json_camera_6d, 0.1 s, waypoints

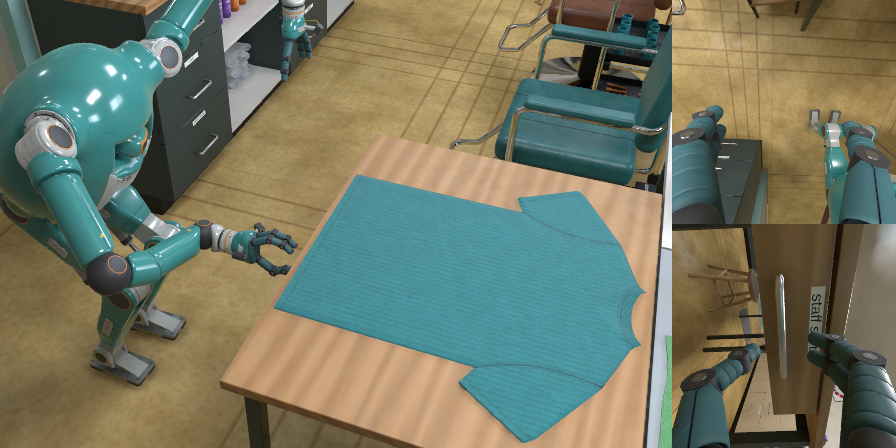R -110 82 1760, 93 24 -29, 0 -78 -63, 52, tips 0 -35 145, 12 34 146, -12 34 146. L -114 -447 2068, -1 77 64, -36 60 -72, 126, tips 0 75 145, 12 -74 147, -12 -74 147. Base. Camera 1211, 1 -77 -64
{"right": {"position": [-0.110, 0.082, 1.760], "rotation": [0.374, -0.582, 0.722, 0.002, -0.778, -0.628], "gripper": 0.052, "thumb": [0.000, -0.035, 0.145], "index": [0.012, 0.034, 0.146], "middle": [-0.012, 0.034, 0.146]}, "left": {"position": [-0.114, -0.447, 2.068], "rotation": [0.933, 0.234, -0.273, -0.360, 0.596, -0.717], "gripper": 0.126, "thumb": [0.000, 0.075, 0.145], "index": [0.012, -0.074, 0.147], "middle": [-0.012, -0.074, 0.147]}, "base": [0.000, 0.000, 0.000]}

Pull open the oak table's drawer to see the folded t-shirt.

{"right": {"position": [-0.083, 0.088, 1.755], "rotation": [0.372, -0.583, 0.722, 0.004, -0.777, -0.629], "gripper": 0.052, "thumb": [0.000, -0.035, 0.145], "index": [0.012, 0.034, 0.146], "middle": [-0.012, 0.034, 0.146]}, "left": {"position": [-0.115, -0.447, 2.069], "rotation": [0.933, 0.235, -0.273, -0.360, 0.596, -0.718], "gripper": 0.126, "thumb": [0.000, 0.075, 0.145], "index": [0.012, -0.074, 0.147], "middle": [-0.012, -0.074, 0.147]}, "base": [-0.001, 0.001, 0.000]}
